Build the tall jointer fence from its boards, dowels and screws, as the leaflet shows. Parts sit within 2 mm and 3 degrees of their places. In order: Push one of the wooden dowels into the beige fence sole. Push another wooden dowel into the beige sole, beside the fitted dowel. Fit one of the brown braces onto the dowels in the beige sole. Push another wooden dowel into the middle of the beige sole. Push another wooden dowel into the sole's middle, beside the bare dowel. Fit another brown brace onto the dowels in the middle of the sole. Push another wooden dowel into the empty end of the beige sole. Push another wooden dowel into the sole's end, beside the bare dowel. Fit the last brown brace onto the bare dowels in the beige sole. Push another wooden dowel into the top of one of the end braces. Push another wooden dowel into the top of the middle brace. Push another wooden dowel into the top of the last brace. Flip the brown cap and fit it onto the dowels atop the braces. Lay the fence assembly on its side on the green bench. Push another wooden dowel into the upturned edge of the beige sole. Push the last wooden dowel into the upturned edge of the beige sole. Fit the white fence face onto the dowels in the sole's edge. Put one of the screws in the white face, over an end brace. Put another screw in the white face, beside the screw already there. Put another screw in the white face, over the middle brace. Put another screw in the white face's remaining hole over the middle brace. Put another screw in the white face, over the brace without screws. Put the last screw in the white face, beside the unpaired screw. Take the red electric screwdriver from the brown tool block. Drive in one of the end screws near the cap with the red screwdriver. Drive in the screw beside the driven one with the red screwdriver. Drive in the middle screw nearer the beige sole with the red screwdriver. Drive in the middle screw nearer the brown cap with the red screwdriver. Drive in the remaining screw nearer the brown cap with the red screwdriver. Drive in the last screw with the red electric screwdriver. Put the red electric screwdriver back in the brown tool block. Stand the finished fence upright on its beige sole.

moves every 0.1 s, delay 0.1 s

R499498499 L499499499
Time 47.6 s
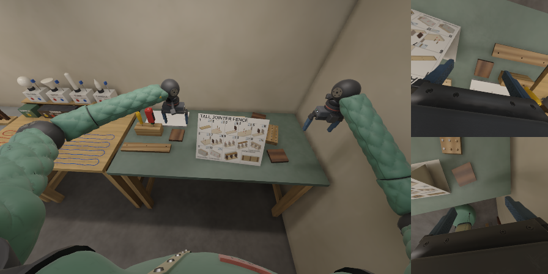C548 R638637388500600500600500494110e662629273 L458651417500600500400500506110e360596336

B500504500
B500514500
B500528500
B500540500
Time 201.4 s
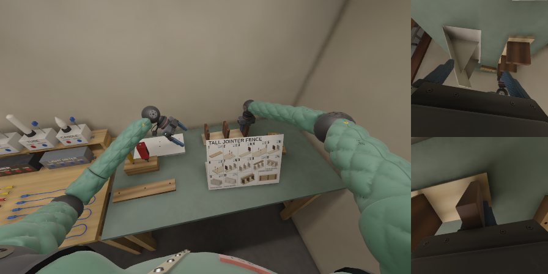C547 R572703455500600500598500520018e614594349 L472659398570571496506500600110e369652297

R501524497496500499500
R501500500500500500500 L501500500
hold
hold
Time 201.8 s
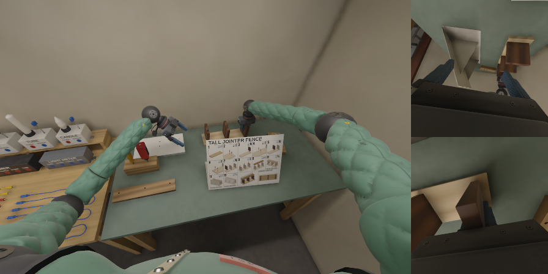C548 R571702454500600500598500520018e615594346 L472660397570571496506500600110e369651295

hold
hold
R499511491496501500500
R500522489494501499500
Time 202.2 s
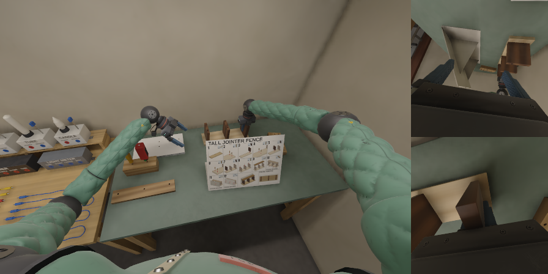C548 R571703453500600500598500520018e616593345 L472659395570571496506500600110e367651293

R499524490500500500500 L501499500
R499525492505500501500e494515497
R501525492500500500500
R501525492494500499500
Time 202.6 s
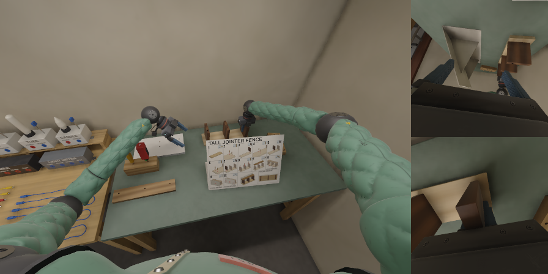C547 R572703454500600500598500519018e615594348 L472659397570571496506500600110e369651295

R499525493500500500500
R499525494505500501500
R501525492499500500500
R501525491494500499500
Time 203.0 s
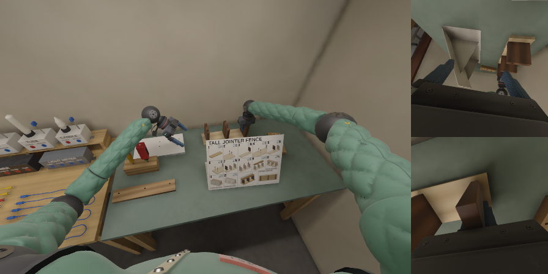C547 R572703454500600500598500519018e615594347 L472660397570571496506500600110e369651296

R499525493500500500500
R499525494505500501500e497513497
R501525492499500500500e486514501
R501525491494500499500e473517505
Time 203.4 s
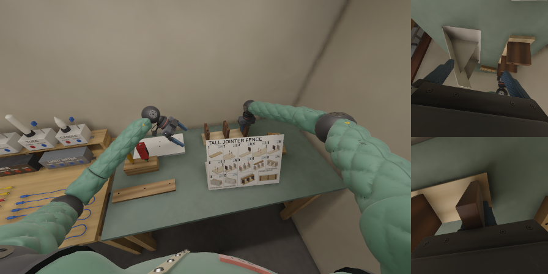C547 R572703454500600500598500519018e615594348 L472659397570571496506500600110e369651296

R499525493500500500500
R499525494505500501500
R501525492499500500500
R501525491494500499500
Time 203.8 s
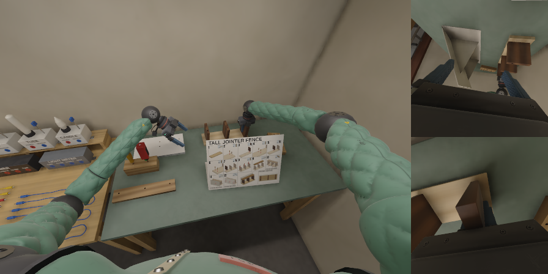C547 R572704454500600500598500519018e615594348 L472660397570571496505500600110e369651296

R499524493500500500500
R499524494505500501500
R501524492499500500500
R501524491494500499500
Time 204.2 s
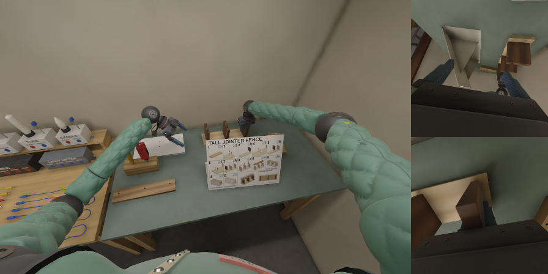C547 R572704454500600500598500519018e615594348 L472659397570571496506500600110e369651295

R499524493500500500500e485515501
R499524494506500501500e498512497
R500525493503500501500e494514497
R500525493500500500500
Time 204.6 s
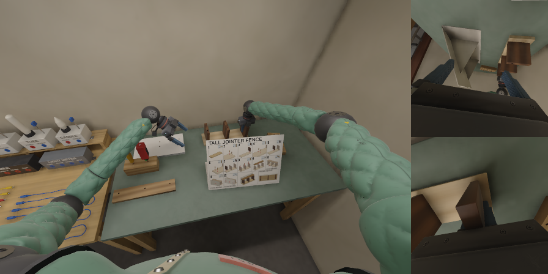C547 R572704454500600500598500519018e615594348 L472660397570571496505500600110e369651295

R499525493
hold
R500525492500500500500
hold
R500525492500500500527
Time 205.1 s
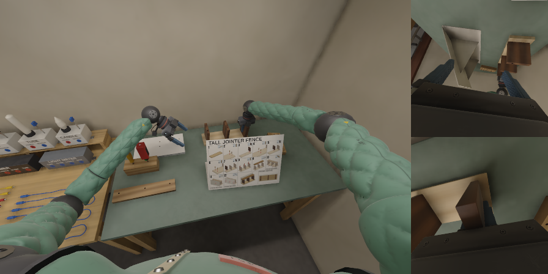C547 R572704454500600500598500519018e614594348 L472659397570571496506500600110e369651296

hold
hold
hold
hold
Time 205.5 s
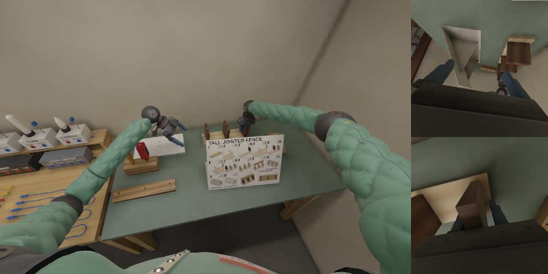C547 R572704454500600500598500519045e614594348 L472659397570571496506500600110e369651296

hold
R500516493
R500506493
R500489493500500500500
R500470493e508485501
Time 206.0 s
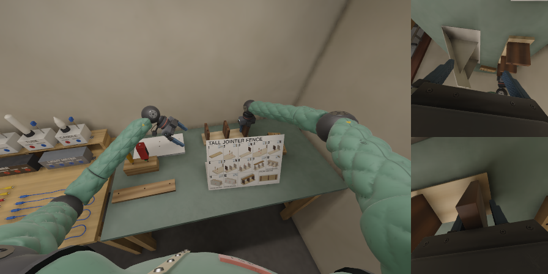C548 R571703451500600499598500519045e617592345 L472659396570571496505500600110e368651293

R501448496e511474503
R502438496501500500477e512471502
R515452489e517480496
R530470483e524488488
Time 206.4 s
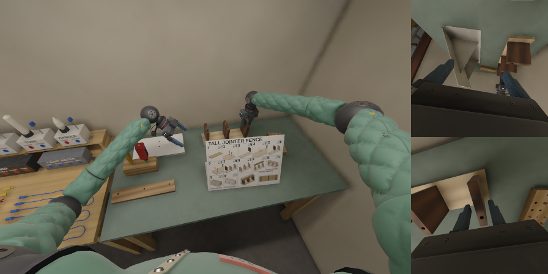C548 R573682449500600501598500519022e628579343 L472659395570571496506500600110e367651293

R545494476e528499483
R553509472e530505479
R556517469e530508476
R554516469e528508475
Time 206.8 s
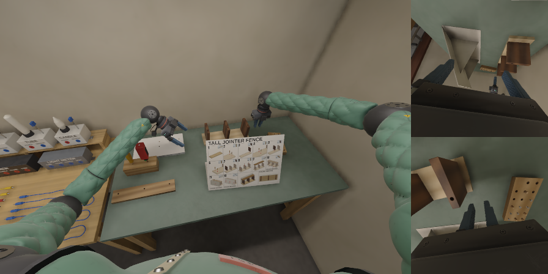C548 R590682440500600500598500519022e640577335 L472659395570571496506500600110e368651293

R554516468e526508476
R549516471e520509479
R542517476e513511485
R531520482
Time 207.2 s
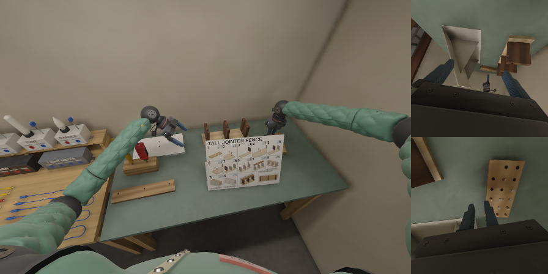C548 R611690428500600500598500519022e654578323 L471659395570571496506500600110e367651293

R516522489
R506519496
R500510498
hold
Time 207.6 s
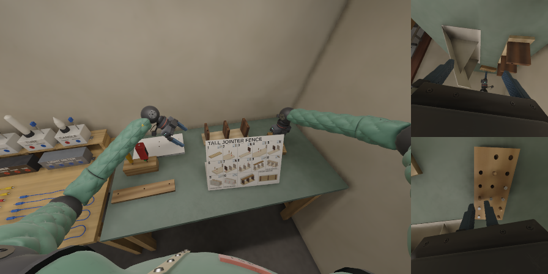C548 R618699424499600500598501519022e657583319 L471659395570571496506500600110e367651293

R499497499
hold
hold
hold
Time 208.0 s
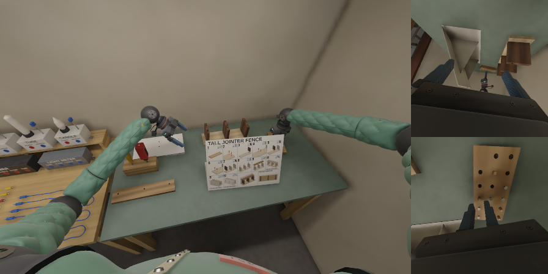C548 R618698425500600500598500519022e657583319 L471659395570571496506500600110e367651293

R499499499
hold
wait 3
L499499499
R498498499
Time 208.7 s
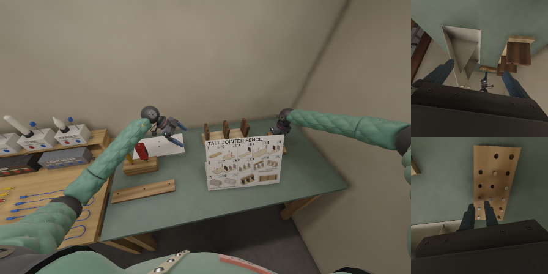C548 R618699424500600500598500519022e657583319 L471659395570571496506500600110e367651293

hold
hold
hold
R500506502
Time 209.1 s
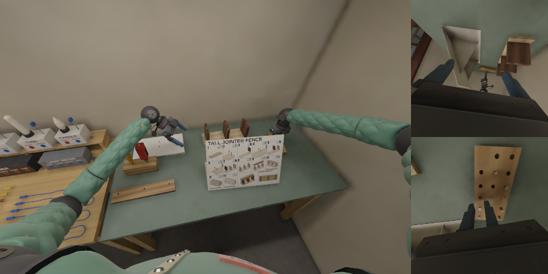C548 R618699425500600500598500519022e657583319 L471659395570571496506500600110e367651293

R500513504
R499517503
R499515501
R500508498
